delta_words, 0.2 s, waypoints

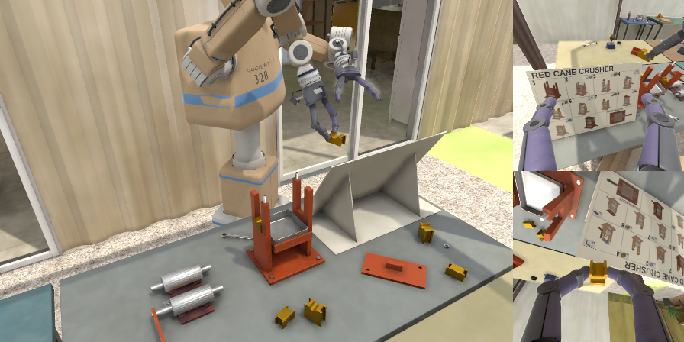R 189 430 976, 35 88 -31, 67 0 74, 19, tips 0 -18 145, 0 17 146. L 321 409 1212, 16 50 -85, -96 -11 -25, 126, tips 0 75 146, 0 -74 147. Base. Camera 788, -2 49 87, 100 5 0

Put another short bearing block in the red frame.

R near 1 tipaway 0 close 15t500531483i500456471 L near 1 tipaway 0 B511508432
